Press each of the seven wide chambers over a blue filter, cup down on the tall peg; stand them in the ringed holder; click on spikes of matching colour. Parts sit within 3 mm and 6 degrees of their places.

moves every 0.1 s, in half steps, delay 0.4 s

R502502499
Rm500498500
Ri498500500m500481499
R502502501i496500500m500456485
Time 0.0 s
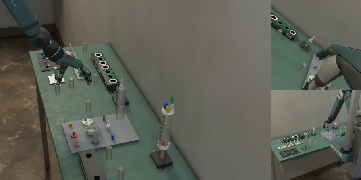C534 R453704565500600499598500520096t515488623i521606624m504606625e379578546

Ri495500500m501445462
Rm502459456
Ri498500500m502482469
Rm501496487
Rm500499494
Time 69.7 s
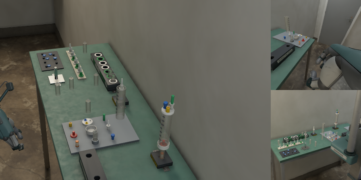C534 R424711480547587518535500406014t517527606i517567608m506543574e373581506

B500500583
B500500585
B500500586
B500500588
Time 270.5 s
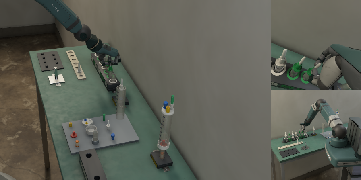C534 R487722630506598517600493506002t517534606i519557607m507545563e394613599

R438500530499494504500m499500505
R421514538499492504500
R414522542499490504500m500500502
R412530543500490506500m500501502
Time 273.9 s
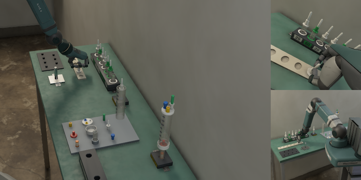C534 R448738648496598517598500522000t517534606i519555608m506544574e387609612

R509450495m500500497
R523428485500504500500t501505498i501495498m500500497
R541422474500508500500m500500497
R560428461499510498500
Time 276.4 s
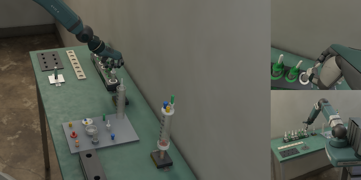C534 R491720619507598517600493499000t518536606i519554608m506545563e395612594

R500512500500500500500
hold
hold
hold
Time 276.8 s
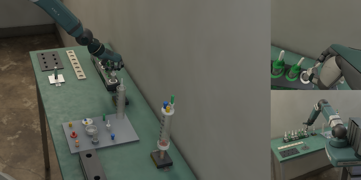C534 R492723619508598517600492499000t518536605i519554608m506545563e396614594

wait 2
R501504502t500504499
R501500502t500502500i500498499
R501500502t500499500i500501500
R500496500t500497500i500503500
R500478500t500495501i499505500
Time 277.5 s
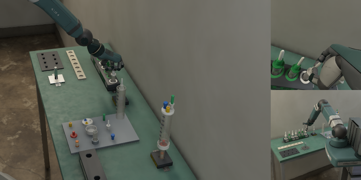C534 R492723619508598517600492499000t518536605i519554608m506545563e396614594

R500456500t500495501
R491438498t500499500i499505500m500499504
R478432496t500497500i499508500m500498507
R454432490t499487502i498518500m500498508
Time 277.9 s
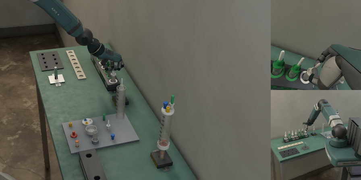C534 R491722619508598517600492499001t518534605i519555608m506545563e395614594

R431438484t497483509i498523510m500500506
R414450480t496482510i498518510m500501504
R409464480m500501503
R420482483t498494503m500500502
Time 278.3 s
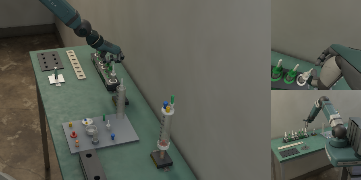C534 R490713618508598517600492499007t518531606i518561608m506544565e391605593

R439494488
R467502495t501499501
hold
hold
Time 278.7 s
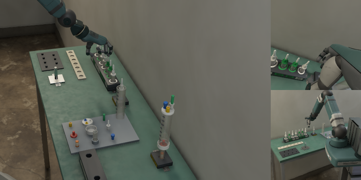C534 R473700614509598517600492499039t514511616i515585618m506544573e379589591

Rt501500500
R500502500
hold
hold
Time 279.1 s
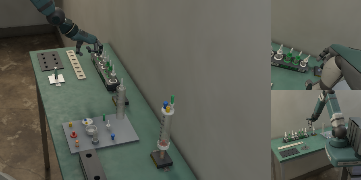C534 R465699612508598517600492498042t514508618i515586618m506544574e375584590

hold
hold
R501502502500500500500
hold
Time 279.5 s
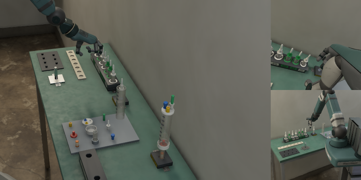C534 R465699612508598517600492499042t515508618i515586618m506544574e375584590

hold
hold
hold
hold
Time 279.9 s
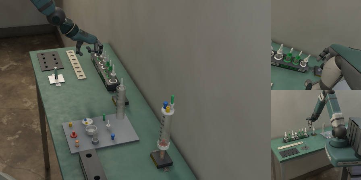C534 R465699612508598517600492499042t515508618i515586618m506544574e375584590

hold
hold
hold
hold
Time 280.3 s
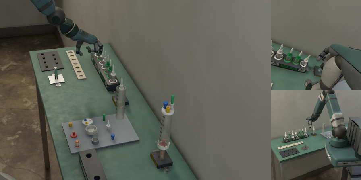C534 R465699613508598517600492499042t515508618i515586618m506544574e375584590

done
